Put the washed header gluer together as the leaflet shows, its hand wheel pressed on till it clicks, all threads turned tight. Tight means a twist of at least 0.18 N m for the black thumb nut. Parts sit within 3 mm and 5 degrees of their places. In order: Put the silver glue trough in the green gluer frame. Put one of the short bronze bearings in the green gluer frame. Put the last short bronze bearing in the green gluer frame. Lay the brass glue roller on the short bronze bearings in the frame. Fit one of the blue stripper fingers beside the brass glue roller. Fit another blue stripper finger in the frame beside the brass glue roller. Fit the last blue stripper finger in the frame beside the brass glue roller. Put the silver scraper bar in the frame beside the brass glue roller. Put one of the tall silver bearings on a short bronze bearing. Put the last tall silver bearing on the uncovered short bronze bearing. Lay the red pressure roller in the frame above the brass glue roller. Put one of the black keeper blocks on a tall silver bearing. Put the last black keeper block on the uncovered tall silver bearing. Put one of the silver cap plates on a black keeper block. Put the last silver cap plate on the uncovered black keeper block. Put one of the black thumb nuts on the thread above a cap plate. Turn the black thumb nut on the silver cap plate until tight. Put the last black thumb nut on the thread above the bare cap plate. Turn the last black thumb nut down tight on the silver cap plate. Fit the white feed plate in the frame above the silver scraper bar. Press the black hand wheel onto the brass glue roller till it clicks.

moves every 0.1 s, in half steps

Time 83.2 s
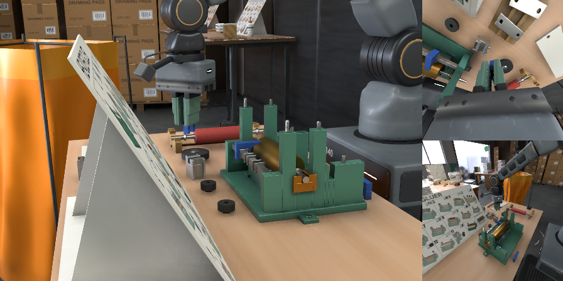C514 R489550471499600501415498553009e557459496

R560478419498570498500
R564482419498572498500
R565488414500570500500
R565494414500566500500
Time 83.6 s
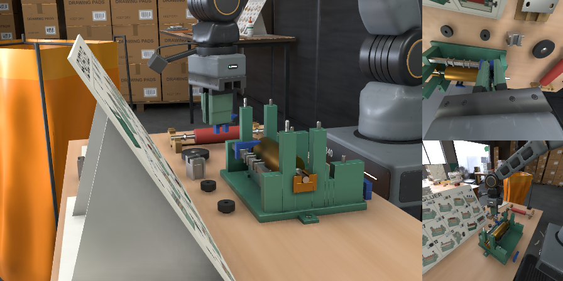C514 R502546453498600500452499588009e566456492

R557502424498554500500
R547512440498540500500
R530520461498524498500
R515524479500512498500
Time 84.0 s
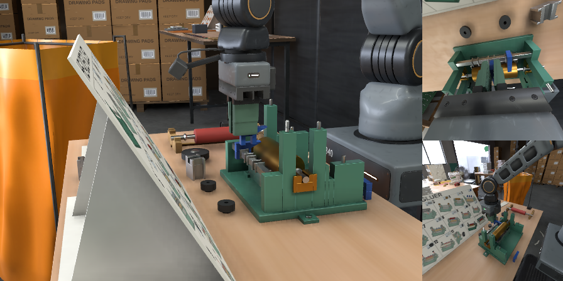C514 R511549442499600500476500597009e569456488

R505516493500506500500
hold
hold
hold
hold
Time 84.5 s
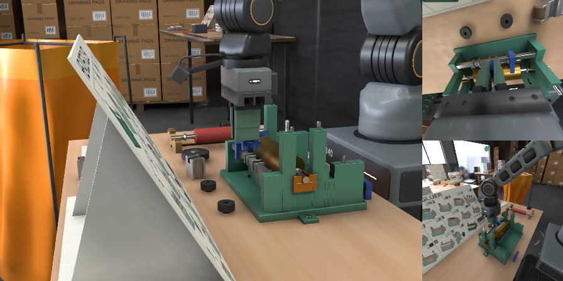C514 R511550442499600500478500597009e568456487

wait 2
R500502500
R500504500500500498500
R500506502
R500506502
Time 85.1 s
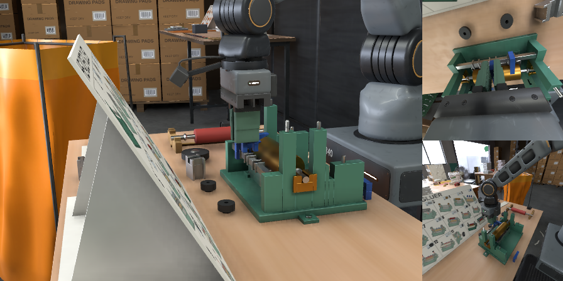C514 R511551442499600500478500597009e568457487

R502506500
R500506500
R500506500
R500506500
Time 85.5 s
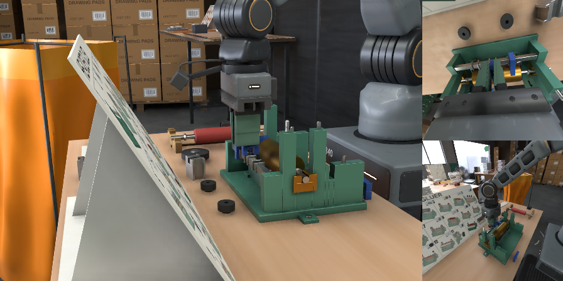C514 R512553442499600500478500597009e567457487

R500508500
R500508500
R500510500
R500510500
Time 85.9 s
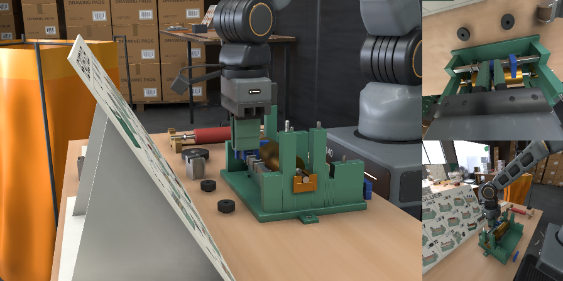C514 R512555442499600500478500597009e566457486

R500512500
R500510500
R500510500
R500506500
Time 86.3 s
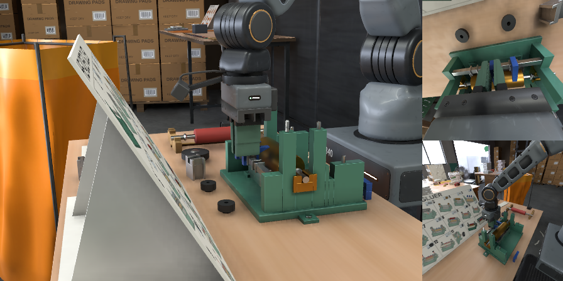C514 R512557442499600500478500597009e566458485

R500504500
hold
hold
R500502500500500500510
R500502500500500500509
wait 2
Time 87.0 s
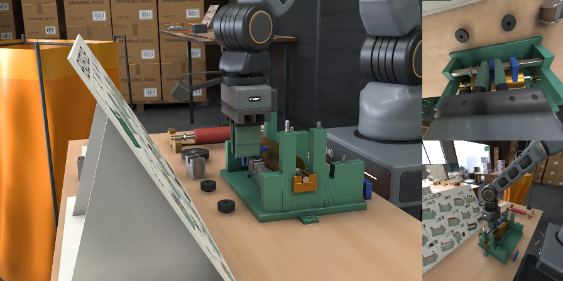C514 R512557442499600500478500597016e565458485

hold
hold
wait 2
R500484500
R502466500500496500510
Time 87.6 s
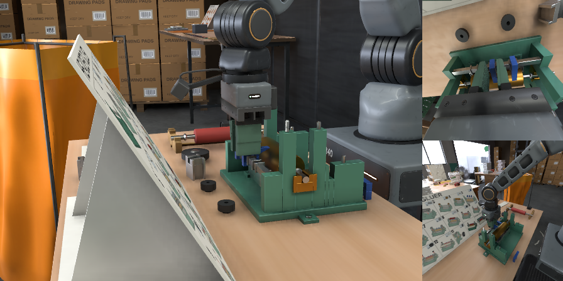C514 R512555442500600500477500597018e566458486

R518462497500486500500
R536470494502472500500
R557480491504452501500
R571488490507438503500
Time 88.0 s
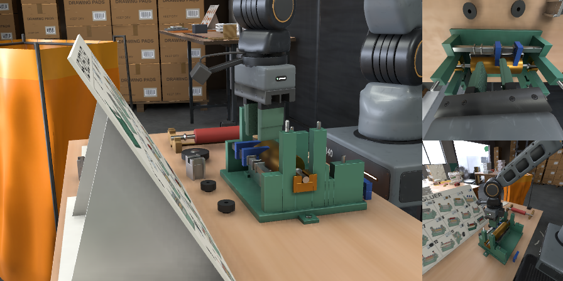C514 R521549441498600502453498588028e572455489

R575494490507430503500
R573498488505428503500
R569502489505428503500
R567502491505428503500
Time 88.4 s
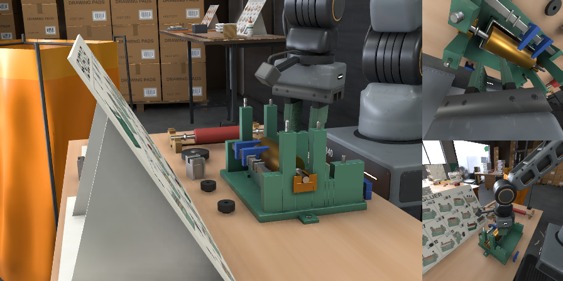C514 R536549438493600504415492552028e581452492

R567504489503430506500
R569506489501430506500
R573512488501430504500
R573516488501434504500
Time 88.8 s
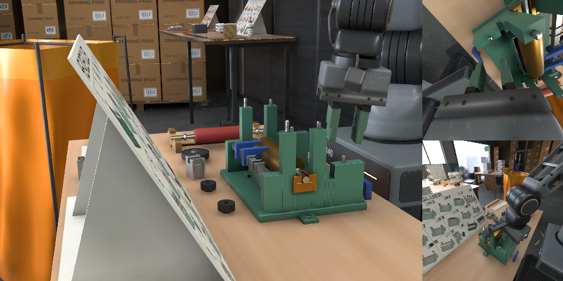C514 R551551436488599500401488503028e587450495

R559520488501448504500
R541522493500464502500
R520516497500482500500
R508506499
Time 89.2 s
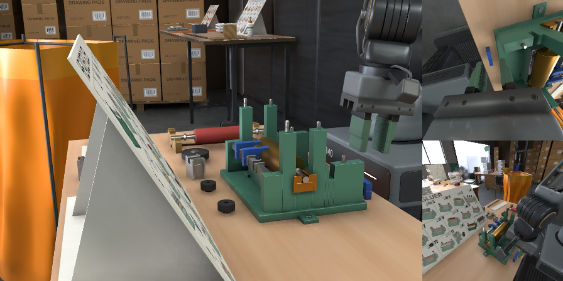C514 R559555435486599497403486480028e589450495

hold
hold
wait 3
R500514500
R500528500
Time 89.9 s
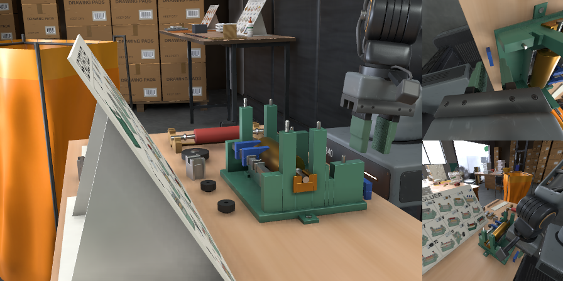C514 R559555435486599497403486481028e589450495

R500540500
R500548500500502502500
R500548500
R500542500500500500500
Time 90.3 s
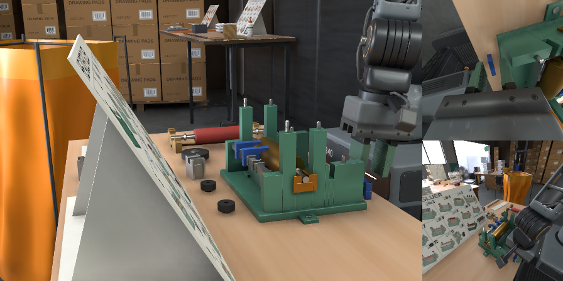C514 R559565435486599498403486482028e586452487

R500530502
R500520502
hold
R500502500
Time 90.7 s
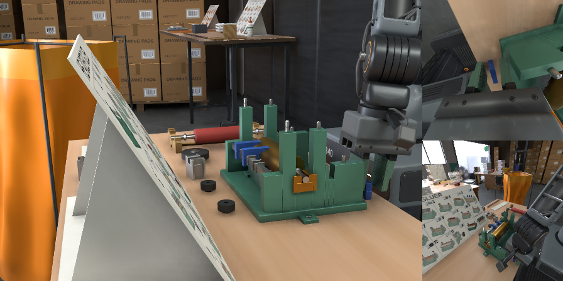C514 R559570435486599498403486481028e585453484

R500500500
R500500500500500500472
hold
hold
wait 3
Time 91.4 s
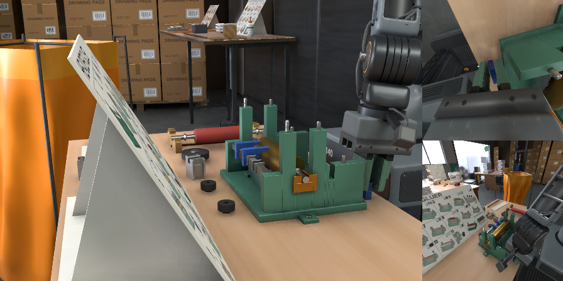C514 R559570435486599498403486481012e585453484

hold
hold
hold
hold
R504484501500502500500
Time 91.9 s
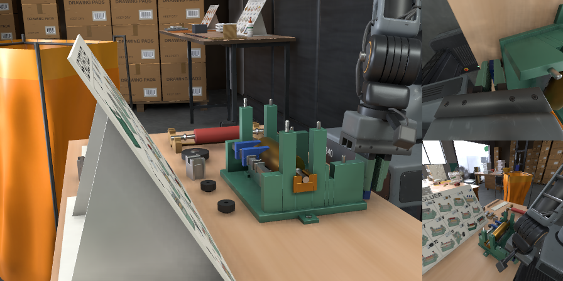C514 R559570435486599498403486481009e585453484

R509464503500508500500
R513446506500522498500
R509438507499536496500
R481436505501550494500
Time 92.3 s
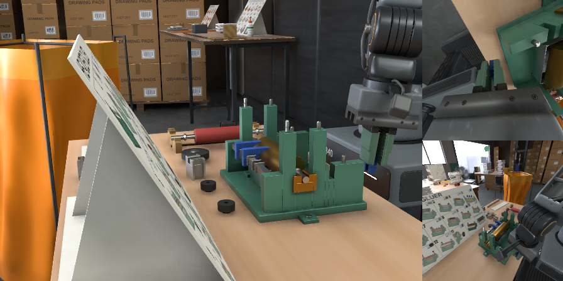C514 R561558436487599500401487500009e589450492

R448440502501564494500
R425454498499572494500
R416466495497576494500
R412478494497578494500
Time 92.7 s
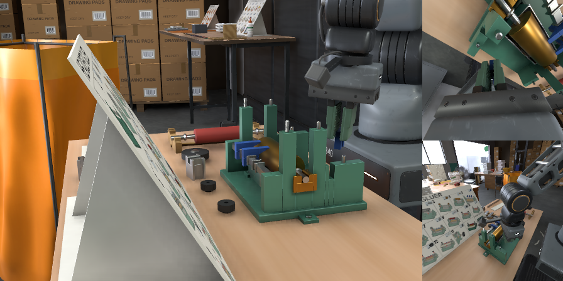C514 R545549435494600504414493551009e586451493

R410484492497578496500
R406490493495576497500
R405494491493574497500
R405500491494568499500
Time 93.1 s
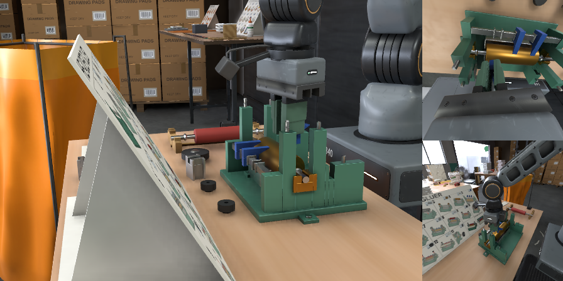C514 R525547433499600502455498589009e576454487

R414508492496556501500
R440518494498536500500
R469524497498520500500
R489518498
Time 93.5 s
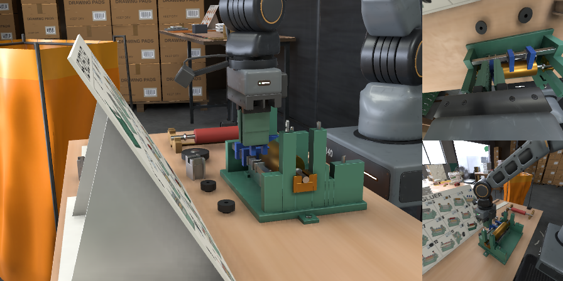C514 R514550432500600500478500598009e567458483

hold
hold
hold
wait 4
R502502502504498499500
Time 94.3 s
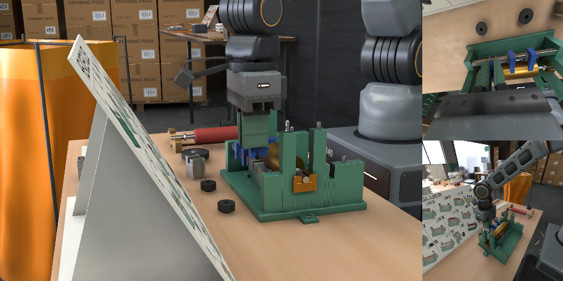C514 R514551432500600500477500597009e567458483

R502504502
R500506500
R500506500
R500506500
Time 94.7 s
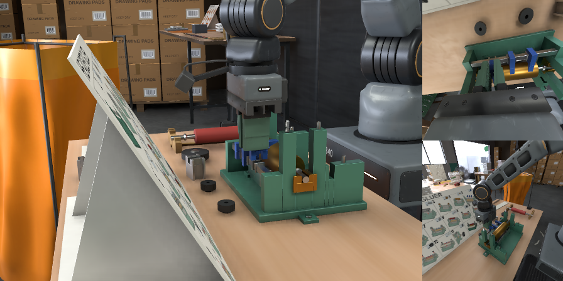C514 R514552432500600502477498597009e567459482

R500506500
R500506500
R500506500
R500508500
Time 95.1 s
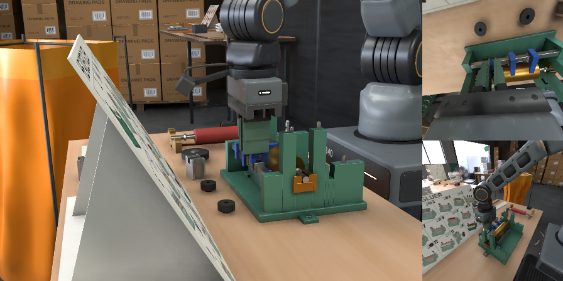C514 R514553432500600502477498597009e566459481

R500510500
R500512500
R500512500
R500510500
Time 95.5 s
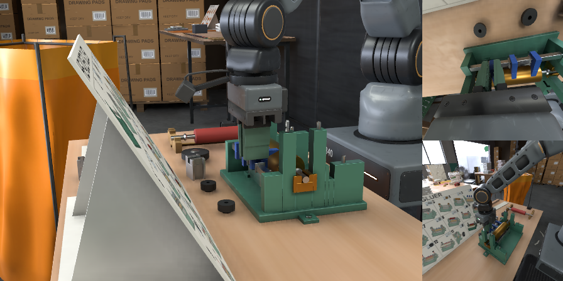C514 R514555432500600502477498597009e565460481

R500508502
R500506502
R500504500
R500502500
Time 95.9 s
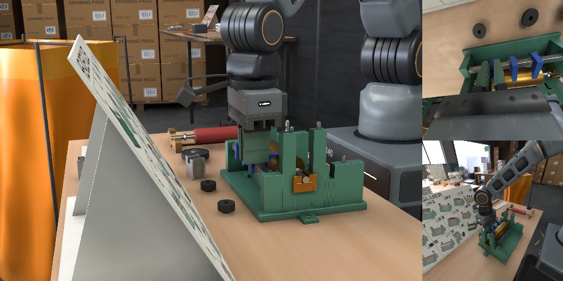C514 R514557432500600502477498597009e565460480

hold
hold
R500500500502500500510
R500500500502500500509
R500500500500500500500
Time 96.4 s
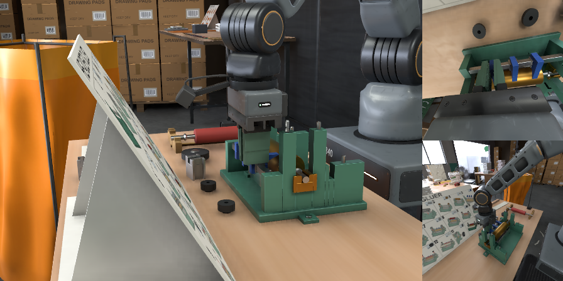C514 R514557432500600503477498597009e565460480

hold
hold
hold
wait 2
R500484500
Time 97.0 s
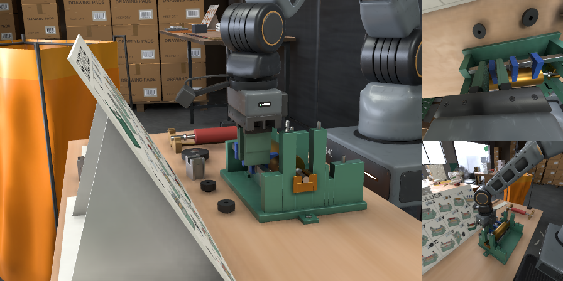C514 R514557432500600502477498597018e565460480

R500468500
R500452500
R500448500
R500454500
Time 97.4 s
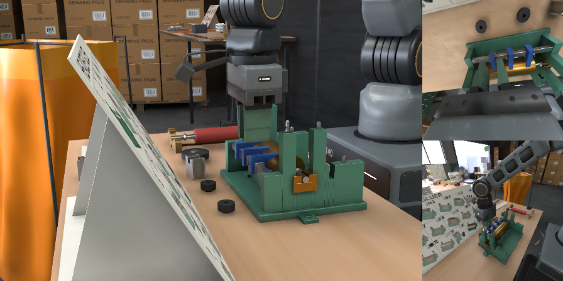C514 R514547432500600502477498597018e568458483

R500466500
R498482500
hold
R500500500
hold
